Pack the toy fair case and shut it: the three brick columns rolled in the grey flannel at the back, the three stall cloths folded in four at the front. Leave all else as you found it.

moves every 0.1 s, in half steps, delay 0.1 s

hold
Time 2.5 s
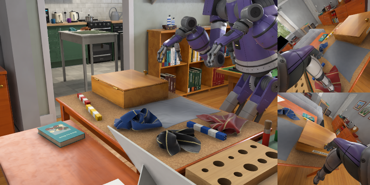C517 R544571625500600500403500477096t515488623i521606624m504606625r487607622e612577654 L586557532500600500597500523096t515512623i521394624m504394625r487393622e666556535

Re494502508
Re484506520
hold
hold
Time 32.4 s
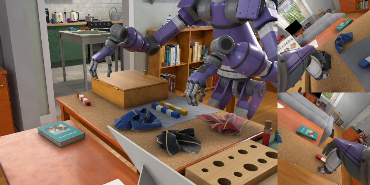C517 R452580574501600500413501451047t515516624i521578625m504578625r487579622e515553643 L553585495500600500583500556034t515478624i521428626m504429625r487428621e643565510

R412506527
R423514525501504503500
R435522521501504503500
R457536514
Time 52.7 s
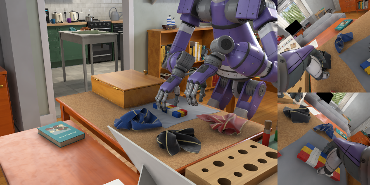C517 R535609543500600500419500441056t515512625i521583625m504583625r488583621e547577631 L553585495500600500583500556034t515478624i521428626m504429625r487428621e642565510

hold
Rm500496499
hold
R500500500
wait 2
Rt500508500i500495500m500498500
Rt500502500i500499500m500499500r500499500
Rt500499500i500501500m500501500r500501500
Rt500499500i500502500m500502500r500502500
Rt500498500i500502500m500503500r500503500
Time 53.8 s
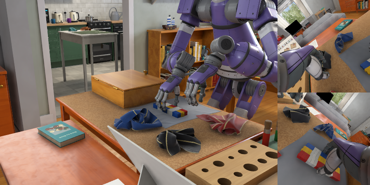C517 R534609543500600500419500441059t515510625i521584626m504584625r488584621e547577631 L553585495500600500583500556034t515478624i521428626m504429625r487428621e642565510

Rt500498500i500503500m500503500r500503500
Rt500494500i500506500m500505500r500506500
Ri500505500
hold
hold
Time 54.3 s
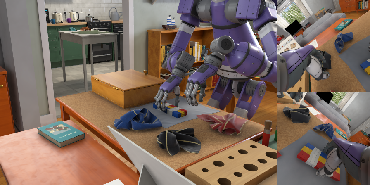C517 R534609543500600500419500441070t515504625i521589626m504589625r487590621e547577631 L553585495500600500583500556034t515478624i521428626m504429625r487428621e642565510

hold
hold
R499486502
R497474501
R497466501
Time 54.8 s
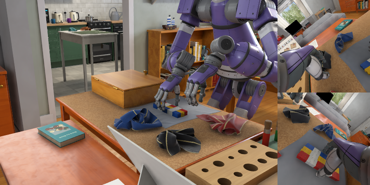C517 R534606543500600500419500441071t515504625i521590626m504589625r487590621e546577631 L553585495500600500583500556034t515478624i521428626m504429625r487428621e642565510

R497470501
R497480501
hold
hold
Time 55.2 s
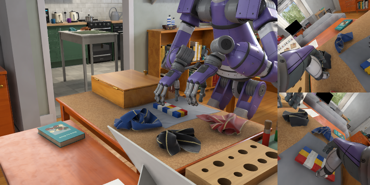C517 R534602543500600500419500441071t515504625i521590626m504589625r487590621e546576630 L553585495500600500583500556034t515478624i521428626m504429625r487428621e642565510

hold
R490498501t500504500i500496500m500494500r500494500 L492502504500502500500
R479496503t500510500i500490500m500489500r500488500 L483504510500504500500
R465494505t500511500i500489500m500488500r500488500 L472506517500506500500
R455494506500498500500t500510500i500489500m500488500r500488500 L464508521500508500500
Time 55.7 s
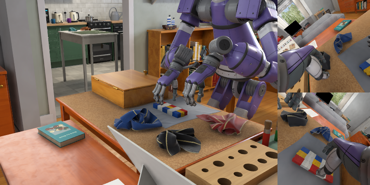C517 R530601544500600500419500441054t515511625i521581626m504580625r487580621e544575630 L550585496500600500584500554034t515478624i521428626m504429625r487428621e640566510

R451492505t500510500m500495500r500495500 L461512522500510500500
R449492507500498500500t500508500i500494500m500495500r500495500 L461512522499510502500
R452492506500496500500t500503500i500496500e471484512 L462510520499508502500
R449492507i500498500m500499500e471484512 L460510524500508500500
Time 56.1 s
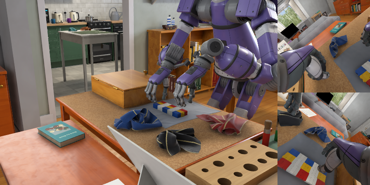C517 R520599545500600500420500440037t515521625i521573626m504573625r488573621e538573633 L542588501500600500588500548034t515478624i521428626m504429625r488428621e633568512

R453494505t500506498i500495499m500497499e474486509 L461514522500510500500
R457500503500498500500t500502500i500499500m500499500 L464520521500510500500
R464504500t500501500 L467524521500510500500
R468508498 L467530521500510500500
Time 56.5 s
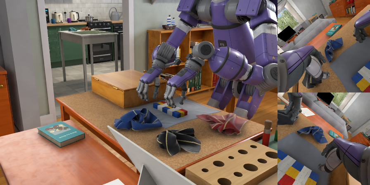C517 R511599546500600501421500438033t515523624i521571626m504571625r488572621e534570634 L534592505500600500591500542034t515478624i521428626m504429625r488428621e626569514

R471512497 L468532519499510502500
R472514495 L469534518499510502500
R472512495499498502500 L471534519500510500500
R472512495 L471534519502510501500
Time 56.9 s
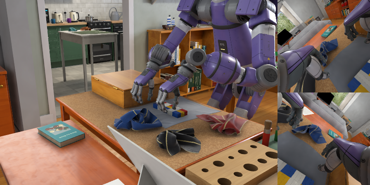C517 R505602545500600500422500438034t515522624i521571626m504571625r488572621e533569634 L527599509500600500594500535034t515478624i521428626m504429625r487428621e622570516

R475510498500498500500 L474528517502508501500
R483506496 L481520511500506500500
R491504499 L489510505
hold
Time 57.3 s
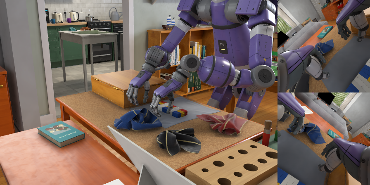C517 R501603544500600500422500437034t515522624i521571626m504571625r488572621e532569633 L523603512500600500595500531034t515478624i521428626m504429625r488428621e619571518

hold
hold
R503508499 L502508501
R504514501 L503516502
R506518502 L503520502
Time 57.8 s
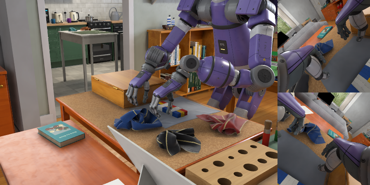C517 R501604544500600500422500437034t515522624i521571626m504571625r488572621e532569633 L523604512500600500595500531034t515478624i521428626m504429625r487428621e620571518

R505518503 L503518502
R505520503 L503518502
R504518501 L503518502
R504512501 L502512501
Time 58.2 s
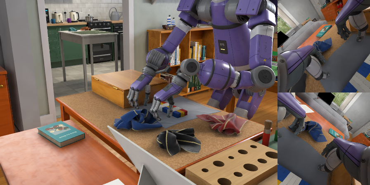C517 R502608545500600500422500437034t515522624i521571626m504571625r488572621e534570634 L524608512500600500595500531034t515478624i521428626m504429625r488428621e621572519

hold
R500500500
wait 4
R500502500 L500502500
R500504500 L500504500
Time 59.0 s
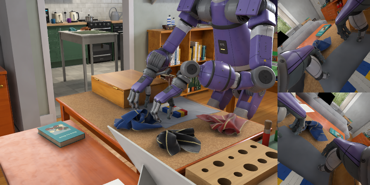C517 R503609545500600500422500437034t515522624i521571626m504571625r488572621e534570634 L524609513500600500595500531034t515478624i521428626m504429625r487428621e621572520

R500506500 L500506500
R500506500 L500506500
R500508500 L500506500
R500508500 L500506500
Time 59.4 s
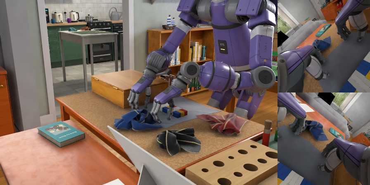C517 R503610545500600500422500437034t515522624i521571626m504571625r488572621e534570634 L524610513500600500595500531034t515478624i521428626m504429625r487428621e621572520

R500506500 L500506500
R500504500 L500506500
R500504500
L500502500
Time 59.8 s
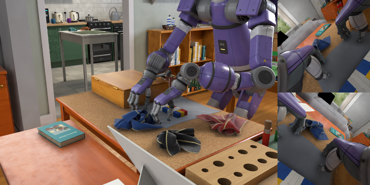C517 R503611545500600500422500437034t515522624i521571626m504571625r488572621e534571634 L524611513500600500595500531034t515478624i521428626m504429625r487428621e622572520

hold
hold
Ri499501500
R502504501t500505500i500494500m500495500r500496500 L502502501t500495500i500506500m500505500r500504500
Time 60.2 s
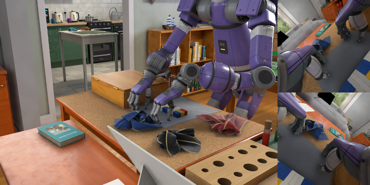C517 R503611545500600500422500437034t515522624i521571626m504571625r488572621e535571634 L524611513500600500595500531034t515478624i521428626m504429625r487428621e622573520

R503504502 L503504502
R504504505t500505500m500495500r500496500 L504506501t500495500i500506500m500505500r500504500
R504506505t500505500i500494500m500495500r500496500 L506506502t500495500i500507500m500505500r500504500
R504506505t500505500i500494500m500495500r500496500 L507506500t500496500i500507500m500505500r500504500
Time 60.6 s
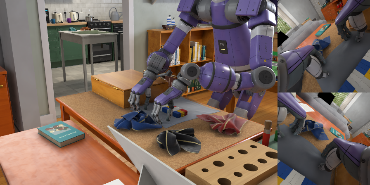C517 R503611545500600500422500437024t515527625i521566626m504566625r488568621e535571635 L524611513499600500595501531024t515473624i521433626m504434625r488432621e622573520

R504506505t500505500i500494500m500495500r500496500 L509506501t500496500i500507499m500505500r500504500
R506508506t500505500i500493500m500495500r500496500 L509506501t500496500i500508499m500505500r500504500
R504508508t500505500i500493500m500495500r500496500 L507506500t500496500i500507499m500505500r500504500
R504508508t500506500i499493500m500495500r500496500 L507506500t500496500m500505500r500504500
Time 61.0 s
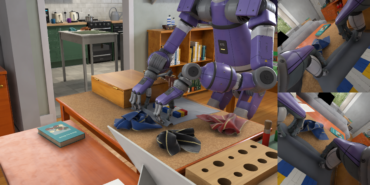C517 R504611545500600499422499437013t515532625i522559626m504560625r488563621e535571636 L526611513499600500595501531012t515468624i522441626m504440625r488437621e624573520

R504508508t500506500i499492499m500495500r500496500 L507506500t500496500i499506500m500505500r500504500
R504508508t500506500i499492499m500495500r500495500 L507506500t500495500m500505500r500504500
R504508508t500506500i500492498m500495500r500495500 L508506498t500495500i499506500m500505500r500504500
Rt500506499i500493498m500494499r500495500 L508506498t500495500i500508498m500505500r500504500
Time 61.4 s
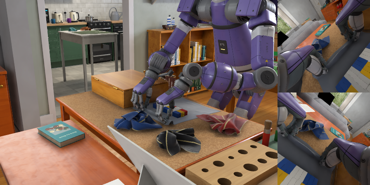C517 R505611546500600499422499437000t515538625i521553626m504554626r488558621e536572637 L526611514499600500595501531003t515463625i521444627m504446625r488442621e624573520

Rt500508499i500497499m500494500r500495500 Lt500495500i500508498m500505500r500504500
Rt500503499i499496499m500496500r500495500 Lt500494500i500505499m500506500r500504500
Rt501518493i498487495m500496497r500493500 Lt500493499i499503499r500505500
R501506503t503533484i497477490m501491494 Lt500491497i499507498m501503499r500507500
